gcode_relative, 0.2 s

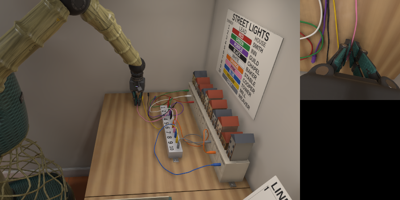R 752 65 19, 1 4 -100, -92 39 1, 9. Base. Camera 483 -939 718, 27 79 -55, 95 -32 1

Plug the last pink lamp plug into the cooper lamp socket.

G91 G1 X0.0 Y-0.5 Z11.2 A0.0 B0.0 C0.0 S0.4
